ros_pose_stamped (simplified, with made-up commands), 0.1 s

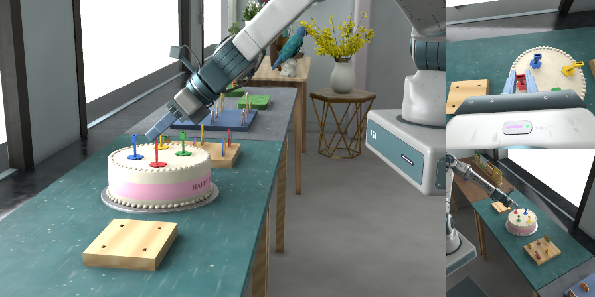R 647 9 154, 71 -17 -68, -24 -97 -1, 18. Camera 596 1168 429, -7 -96 -26, -100 7 0
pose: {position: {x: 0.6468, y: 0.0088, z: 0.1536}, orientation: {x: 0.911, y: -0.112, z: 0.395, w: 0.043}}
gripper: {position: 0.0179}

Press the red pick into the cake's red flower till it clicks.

pose: {position: {x: 0.6468, y: 0.0089, z: 0.1405}, orientation: {x: 0.911, y: -0.112, z: 0.395, w: 0.043}}
gripper: {position: 0.0003}
